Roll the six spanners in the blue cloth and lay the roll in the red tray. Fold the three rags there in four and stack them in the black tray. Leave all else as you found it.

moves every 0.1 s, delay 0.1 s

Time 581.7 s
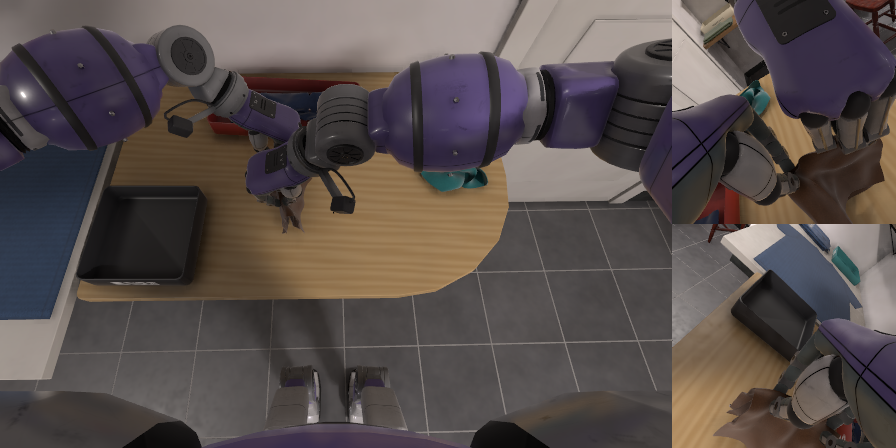C566 R472618320501599513400500501000t515538624i519553625m506545562r490543556e568552308 L472618339500600495400500501000t516462624i518446624m506455562r490457556e400555292 E500566

R486489491 L486489491
R484490492 L484491491
R483491492 L483492492
R481493492 L481493492
R480495492 L480495492
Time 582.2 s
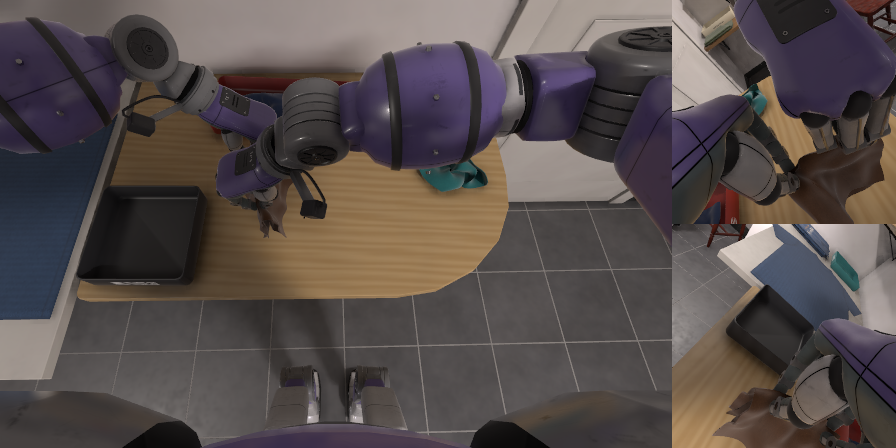C566 R464614316501599513400500501000t515538624i519553625m506545562r490543556e561552310 L464613335500600495400500501000t516462624i518446624m506455562r490457556e393551286 E500566

R480497492 L480497493
R483498494 L484498494
R490499496 L489499496
R496499499 Le497495499
hold
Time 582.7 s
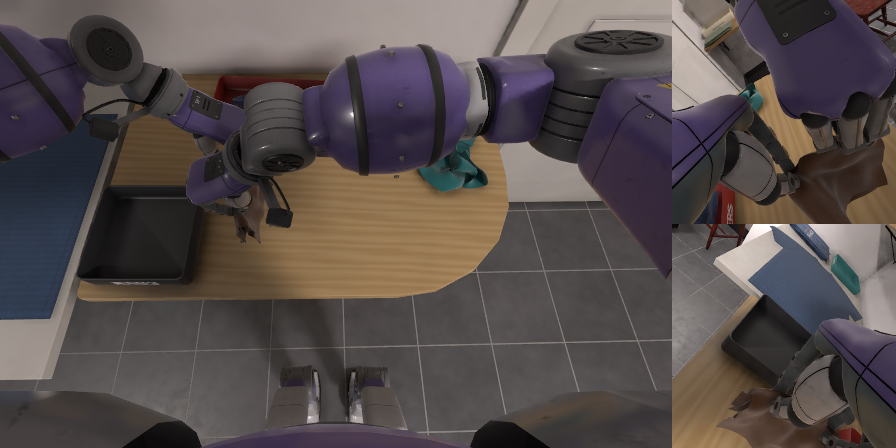C566 R457613313501599513400501501000t515538624i519553625m506545562r490543556e555553311 L457612332500600495400500501000t516462624i518446624m506455562r490457556e388549282 E500566

R500500500
hold
hold
hold
hold
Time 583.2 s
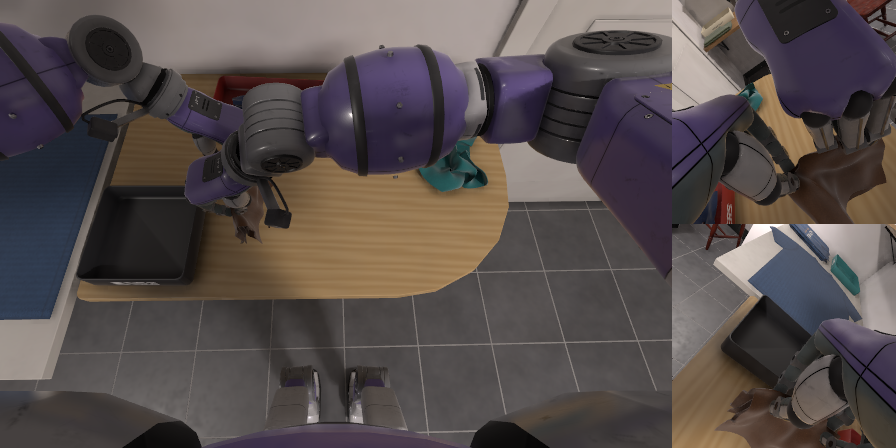C566 R457612313501599513400500501000t515538624i519553625m506545562r490543556e555553311 L457612332500600495400500501000t516462624i518446624m506455562r490457556e388549282 E500566

hold
hold
hold
hold
hold
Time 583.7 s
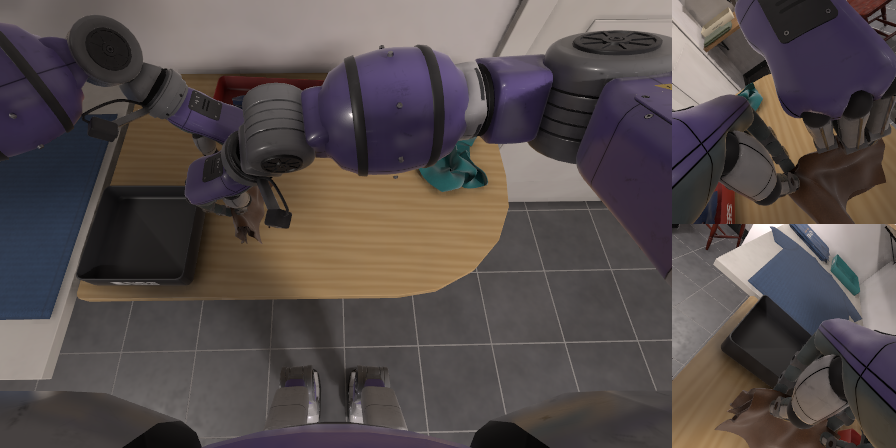C566 R457613313501599513400500501000t515538624i519553625m506545562r490543556e555553311 L457612332500600495400500501000t516462624i518446624m506455562r490457556e388549282 E500566

hold
hold
hold
hold
hold
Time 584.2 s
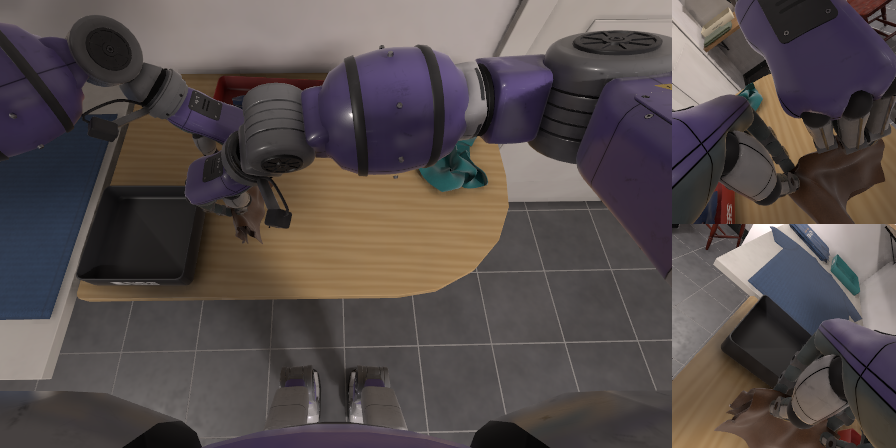C566 R457613313501599513400500501000t515538624i519553625m506545562r490543556e555553311 L457612332500600494400500501000t516462624i518446624m506455562r490457556e388549282 E500566

hold
R501504499 L501504499
R503509497 L503508497
R504514494501499500500 L505514494
R505517492 L506517493
R506518492 L505519493
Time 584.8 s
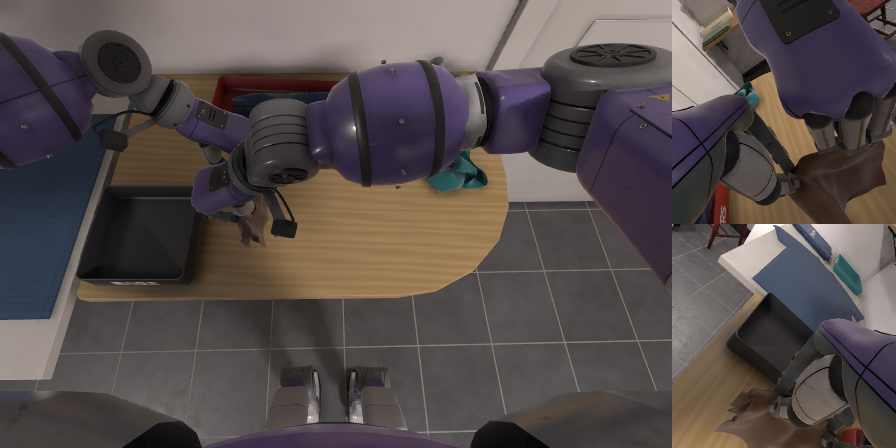C566 R459619311500599514400500500000t515538624i519553625m506545562r490543556e556557309 L459618330500600494400500501000t516462624i518446624m506455562r490457556e389551282 E500566

R506518492 L505519492
R504515494 L505515494
R503511495500500501500 L504511496
R502506498 L502505498
R501502499
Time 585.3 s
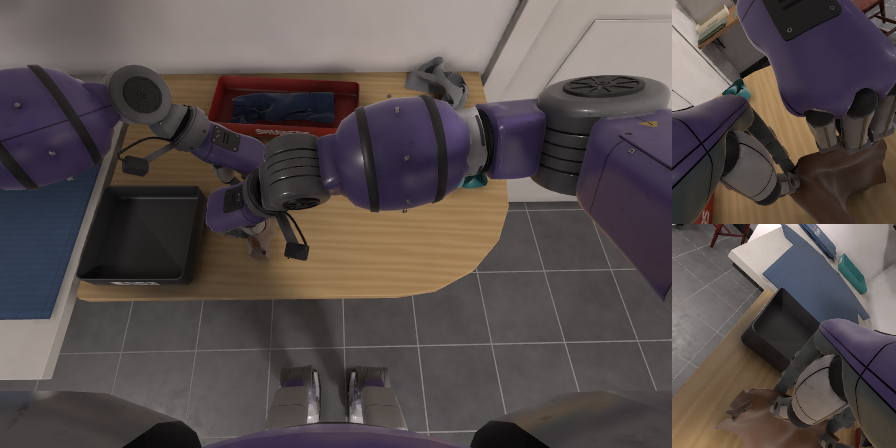C566 R461624308500599514400500500000t515538624i519553625m506545562r490543556e558561306 L461624327500600494400500501000t516462624i518446624m506455562r490457556e390554281 E500566

L500500500
hold
hold
hold
B500504500
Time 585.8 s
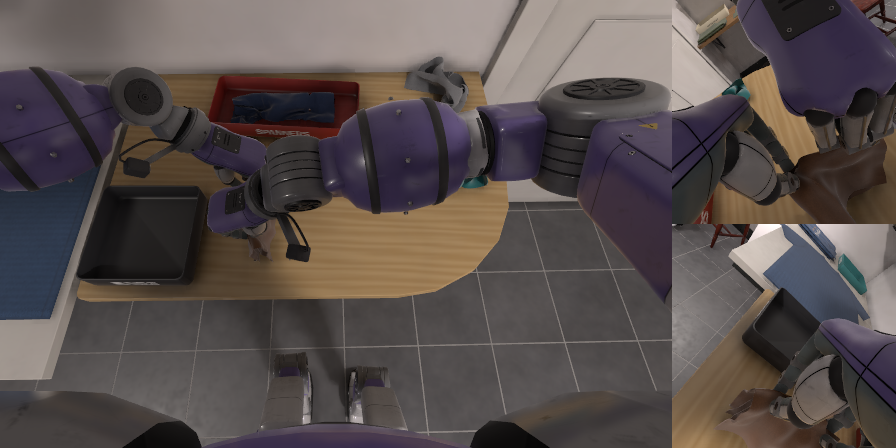C566 R461624308499599514400500500000t515538624i519553625m506545562r490543556e558561306 L461624327500600494400500501000t516462624i518446624m506455562r490457556e390554281 E500566

B500511500
B500519500
B500525500
B500529500
B500532499
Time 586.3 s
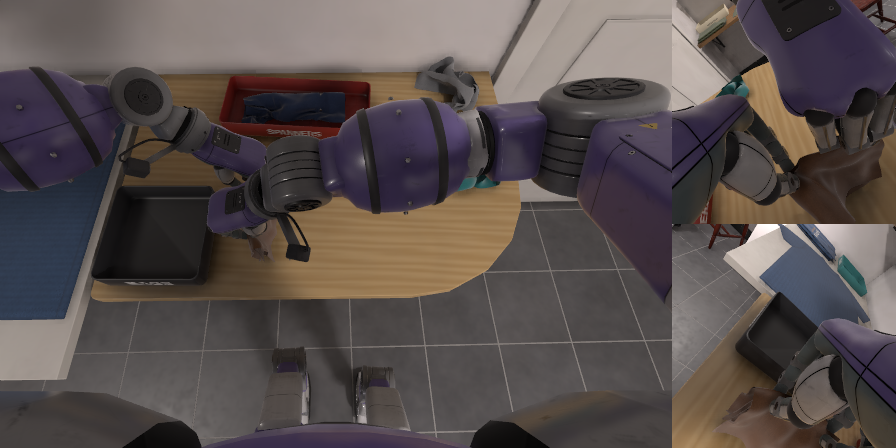C566 R461624308499599514400499500000t515538624i519553625m506545562r490543556e558561306 L461624327500600494400500501000t516462624i518446624m506455562r490457556e390554281 E500566

B500534499
B500534500
B500532500
B500528500
B500523500
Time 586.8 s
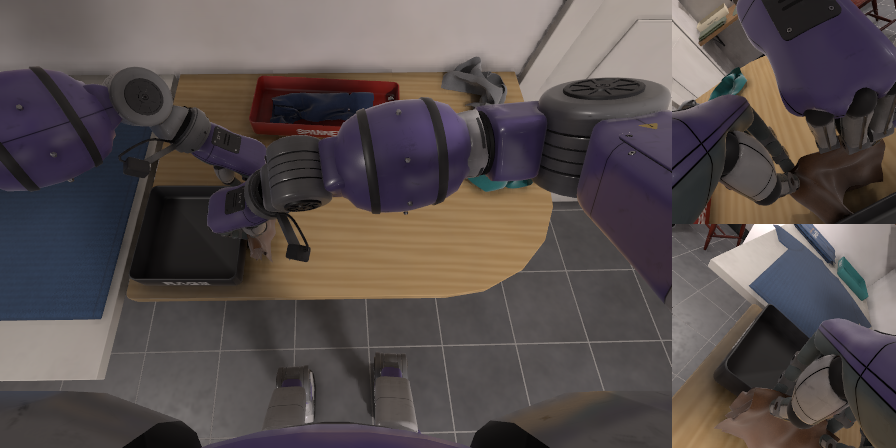C566 R461624308500599514400500500000t515538624i519553625m506545562r490543556e560561306 L461624327500600495400500501000t516462624i518446624m506455562r490457556e392554281 E500566

B500517500
B500509500
hold
hold
B500500500
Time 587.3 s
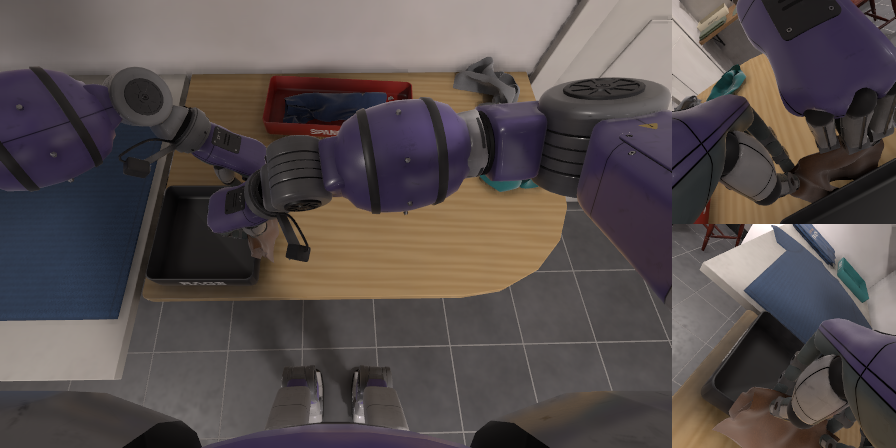C566 R461624308499599514400499500000t515538624i519553625m506545562r490543556e558561306 L461624327500600494400500501000t516462624i518446624m506455562r490457556e390554281 E500566

hold
hold
hold
hold
hold
